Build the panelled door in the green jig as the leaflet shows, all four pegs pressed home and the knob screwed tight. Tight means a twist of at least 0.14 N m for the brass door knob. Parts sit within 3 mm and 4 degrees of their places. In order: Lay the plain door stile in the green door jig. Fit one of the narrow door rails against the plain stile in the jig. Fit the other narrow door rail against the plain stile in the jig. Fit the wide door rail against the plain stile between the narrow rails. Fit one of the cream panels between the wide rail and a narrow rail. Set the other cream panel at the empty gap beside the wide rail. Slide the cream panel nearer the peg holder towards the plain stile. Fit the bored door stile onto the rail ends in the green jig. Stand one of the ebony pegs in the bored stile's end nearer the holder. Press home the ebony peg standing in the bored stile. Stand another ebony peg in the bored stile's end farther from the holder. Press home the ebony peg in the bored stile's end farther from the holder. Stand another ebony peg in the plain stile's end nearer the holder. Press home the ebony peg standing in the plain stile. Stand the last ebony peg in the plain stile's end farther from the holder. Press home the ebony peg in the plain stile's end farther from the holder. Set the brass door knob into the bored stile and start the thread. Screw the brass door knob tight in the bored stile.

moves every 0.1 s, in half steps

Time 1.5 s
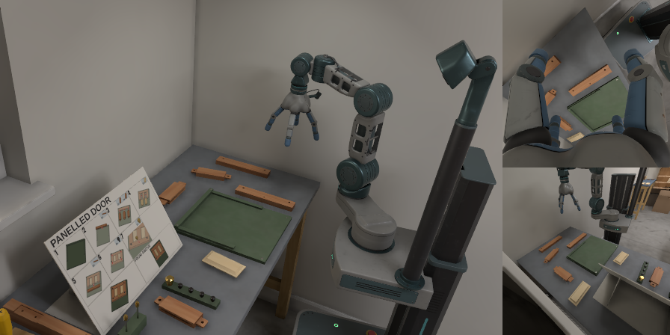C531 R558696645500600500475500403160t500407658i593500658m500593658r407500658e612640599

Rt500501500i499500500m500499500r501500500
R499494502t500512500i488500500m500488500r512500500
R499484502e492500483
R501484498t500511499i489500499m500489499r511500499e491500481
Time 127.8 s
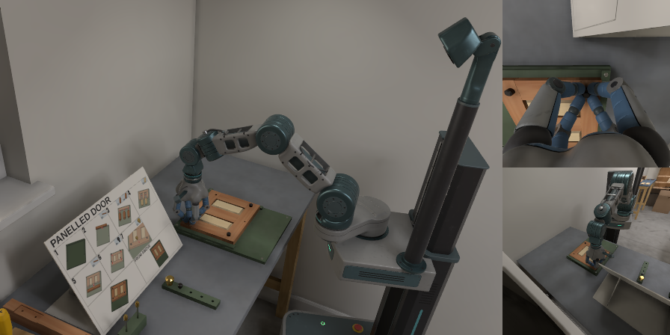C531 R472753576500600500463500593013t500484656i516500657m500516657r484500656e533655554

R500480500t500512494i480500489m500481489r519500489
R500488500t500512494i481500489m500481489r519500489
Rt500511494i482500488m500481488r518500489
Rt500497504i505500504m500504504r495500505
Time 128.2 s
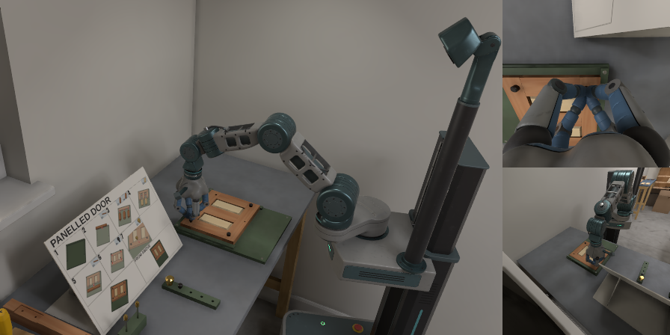C531 R472750576500600500463500593002t500489654i509500654m500510654r491500653e534654554

Rt500499501i498500500m500498500r501500500
Rt500499503i502500503m500502503r498500503
Rt500503501i498500502m500498502r502500502
Rm500498501
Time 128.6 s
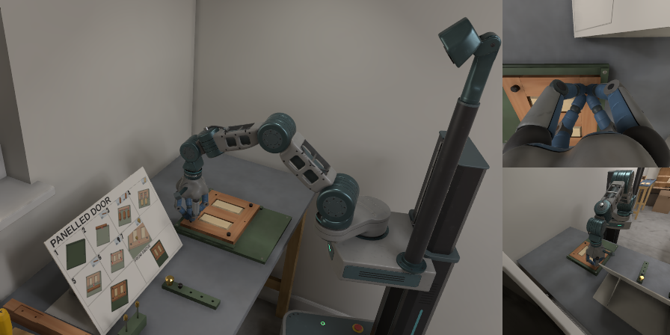C531 R472750576500600500463500593006t500487658i512500658m500513658r488500658e534654554

Rt500505500i496500500m500495500r504500500
Rt500507499i494500499m500493499r506500499
Ri494500499r506500499
R500506500t500506497i492500496m500492496r508500496
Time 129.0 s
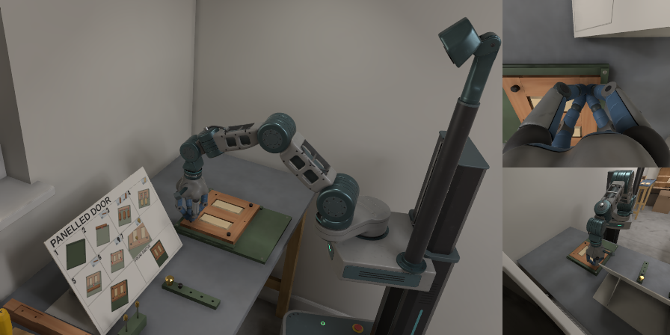C531 R472750576500600500463500593003t500489660i511500659m500512660r489500659e534654554

R500512500t500507497i491500496m500491496r509500496
R500516500t500510495i487500494m500488494r512500494
R500522500m500488494
R500524500
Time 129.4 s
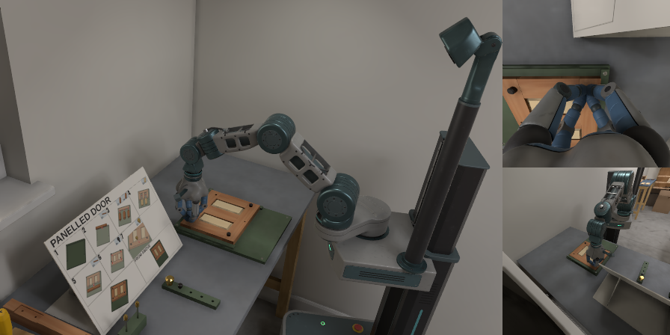C531 R472752576499600500463500593002t500490659i510500659m500511659r490500659e533655554

R500524500
R500520500
hold
hold
R500508500r512500494
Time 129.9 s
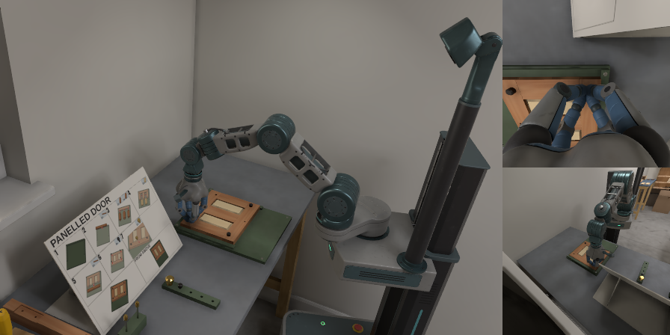C531 R472752576499600500463499593002t500490659i510500659m500511659r490500659e533655554

R501492498t500506497i491500496m500491496r509500496
R502466481498500505500t500502499i497500499m500497499r503500499
R506442459498500514500t500495499i505500499m500504499r495500499
R512446424496500529500t500489498i511500498m500510498r489500498
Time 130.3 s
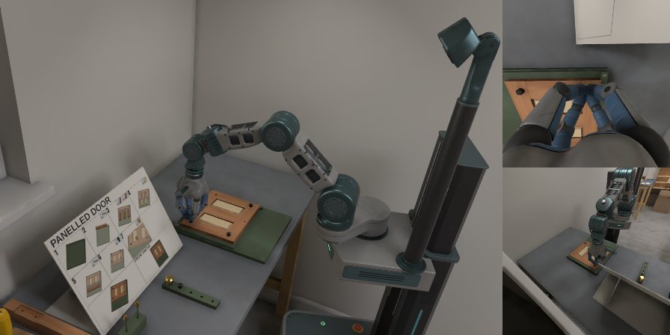C531 R472746572495600499463499593005t500488659i511500660m500512660r488500659e538650551

R516468397492498538500e587452438
R518480383492498538500m500506499r493500499e585462433
R519484381491500535500t500498500e576468438
R515488384489500528500i501500500e561476447
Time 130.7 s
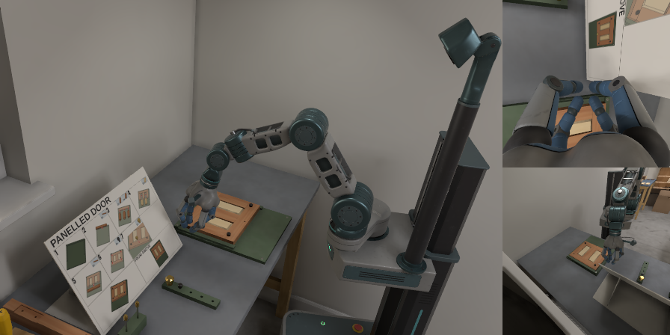C531 R475740548468594493464494593022t500479657i521500658m500520658r479500657e556641538

R515492388488500521500
R512494391491498516500
R513496394490498513500
R512498400491498511500
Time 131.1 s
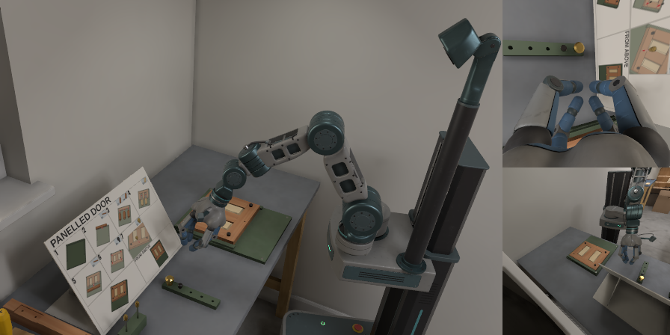C531 R478738524456589486464496593022t500479657i521500658m500520658r479500657e564638528

R511500413492498507500
R507500435494498504500
R505502460495498502500
R501500483
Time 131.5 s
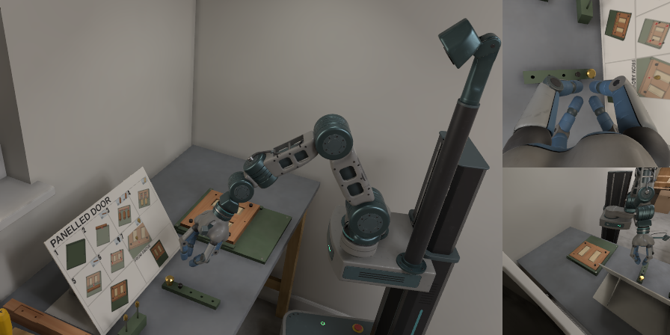C531 R479738510452586482463499593022t500479657i521500658m500520658r479500657e567638523

hold
hold
hold
hold
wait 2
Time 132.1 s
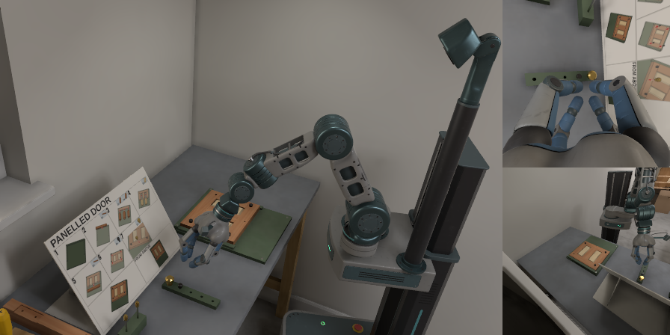C531 R479738509452586481463500593022t500479657i521500658m500520658r479500657e567638523

R495508496504502491500
R489518491509500480500
R479530484512500468500
R472540479516500459500
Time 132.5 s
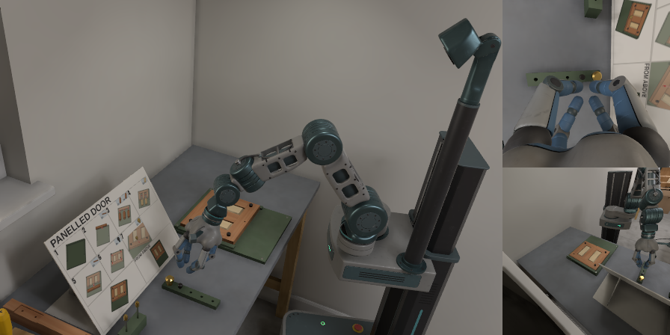C531 R477743507468594488463500593022t500479657i521500658m500520658r479500657e560641521

R472546474519500454500
R474548475518500455500r501500500
R481546483513502466500
R488542488507502479500
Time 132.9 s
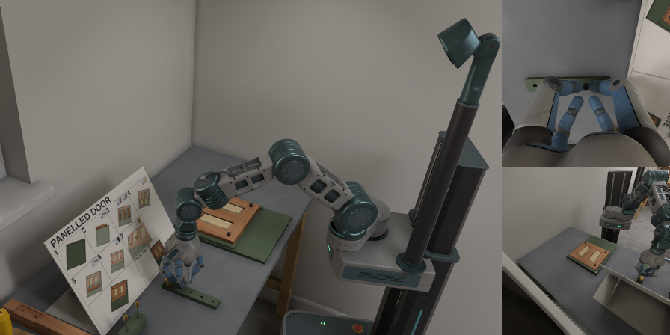C531 R472754503497600499463500593022t500479657i521500658m500520658r479500657e540655516

R494534493503500488500
R497526497t500505500i495500500m500495500r505500500
R499514502
R500504500t500505500i495500500m500495500r505500500
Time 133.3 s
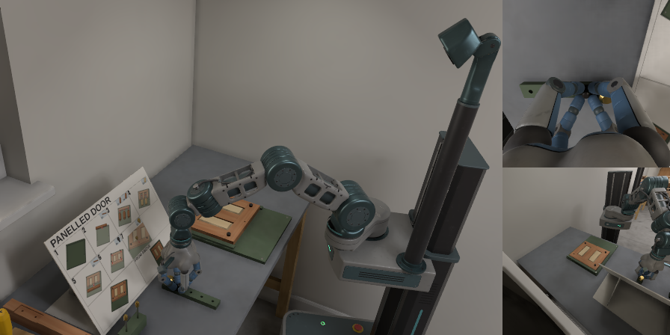C531 R472758502500600500463500593014t500483657i517500658m500517658r483500657e535661516

Rt500505500i495500500m500495500r505500500
Rt500505500i495500500m500495500r505500500
Rt500500499i497500500m500499500r501500500
Rt500504497i493500496m500493496r507500496
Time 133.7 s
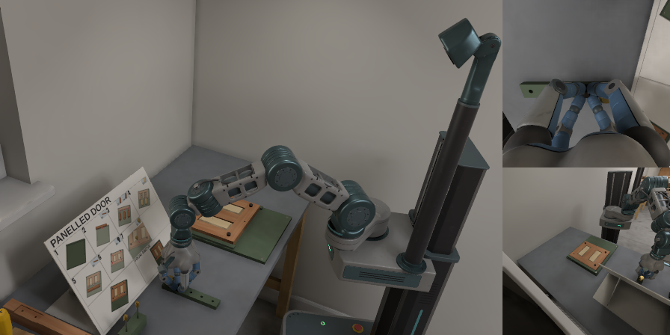C531 R472758502500600500463500593011t500485658i515500659m500515658r485500658e535661516

Rt500509495i486500492m500486492r514500492
Rt500512494i482500489m500481489r519500489
hold
hold
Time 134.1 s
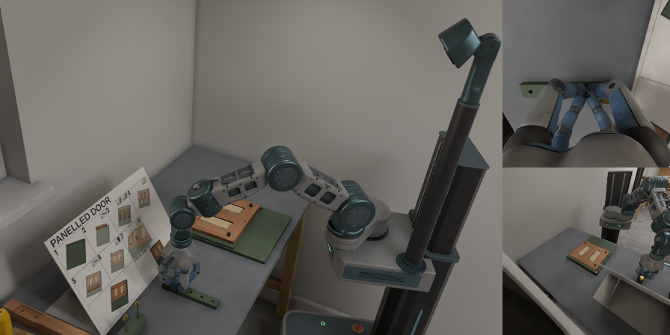C531 R472758502500600500463500593008t500486657i514500657m500514657r486500657e535661516

R500488500
R501474503
R505458522500500509500e533468504
R510450546497500521500
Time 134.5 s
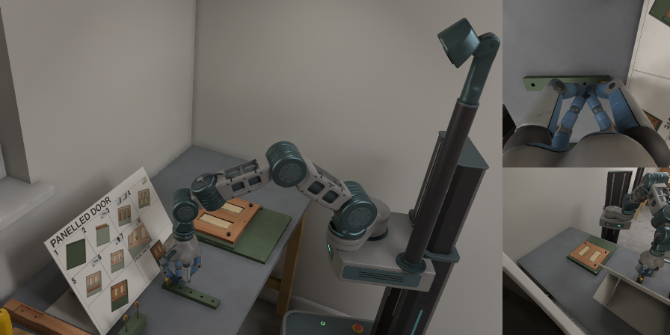C531 R472752505495600500463499593008t500486657i514500657m500514657r486500657e538657516

R516454577495500535500
R521468604495500544500
R525476614496500547500
R525476614497500545500
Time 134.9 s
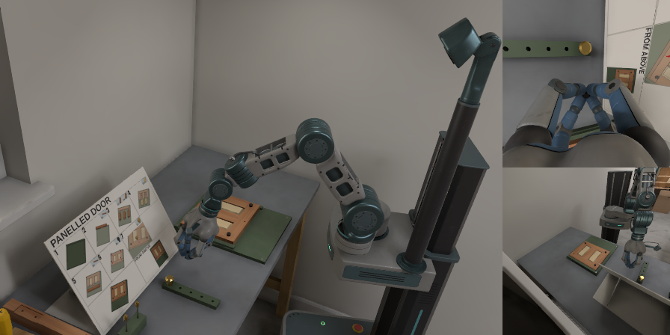C531 R476745526464593496465490593008t500486657i514500657m500514657r486500657e556643525

R521480615499500537500
R520482616502502529500
R520486616505502522500e530490544
R521488615509502515500
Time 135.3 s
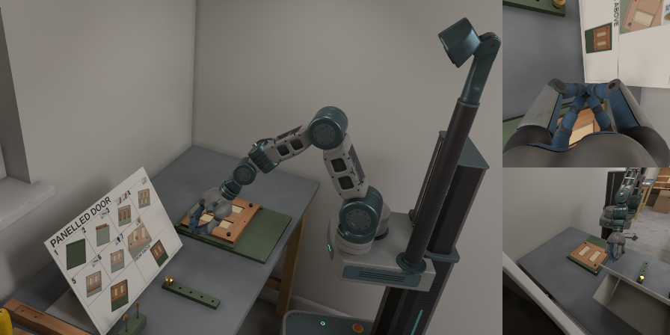C531 R480740551445584498468481593008t500486657i514500657m500514657r486500657e566638535

R520490612510504507500
R518492616512504499500
R518494616510504492500
R516496615507502485500
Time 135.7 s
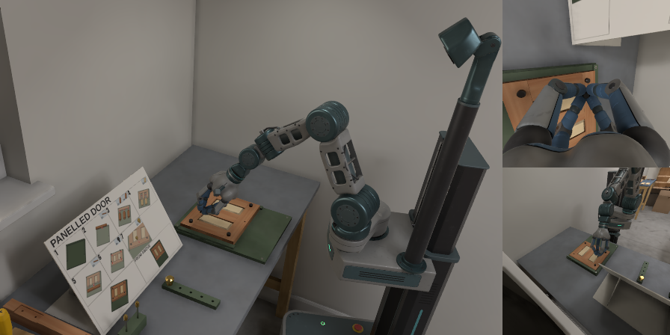C531 R484739576447585506470475592008t500486657i514500657m500514657r486500657e566637544

R514500610504502477500
R513502607502502472500
R513502602498502466500
R513504602495500463500e447532568
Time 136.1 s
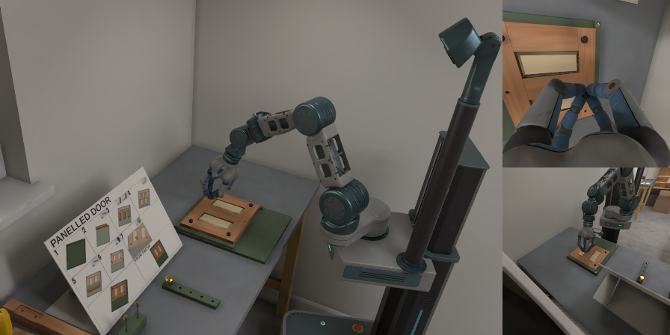C531 R488739599467594506466482592008t500486657i514500657m500514657r486500657e559639556

R512508604494500460500
R512510600493500457500
R510514586493500462500
R507522567495502472500
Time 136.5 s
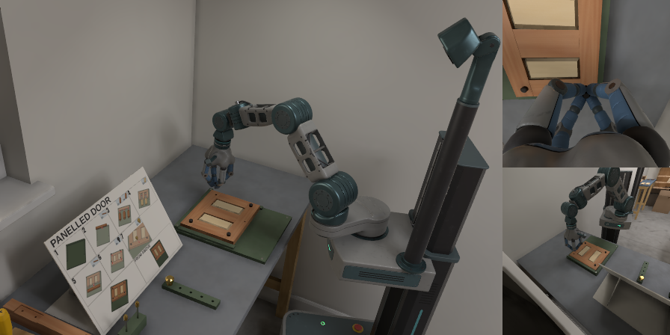C531 R491742619495600501463497593008t500486657i514500657m500514657r486500657e546648573

R505524537498500484500
R502524514499500493500
R501516503
hold
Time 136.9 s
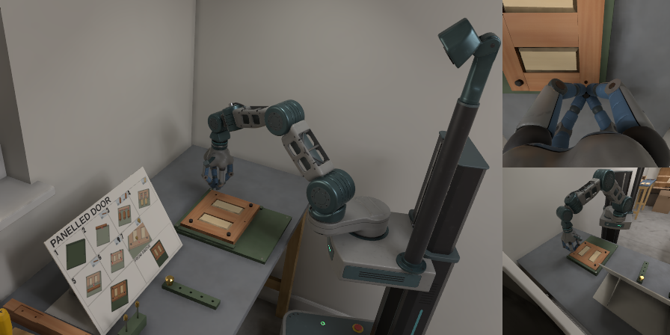C531 R492746623500600500463501593008t500486657i514500657m500514657r486500657e541653578

R500500500502500501500
hold
hold
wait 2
R499510493
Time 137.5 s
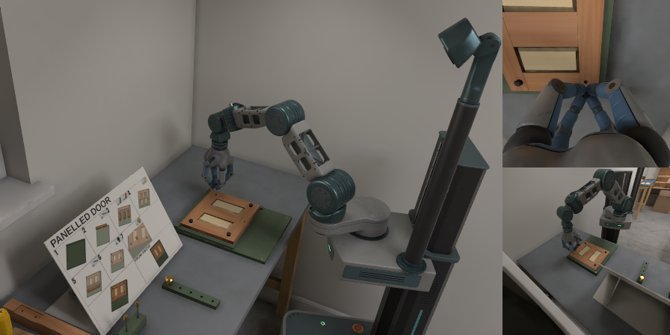C531 R492746622500600500463500593008t500486657i514500657m500514657r486500657e541652578

R498520490
R498524490
R498520495
R499516497
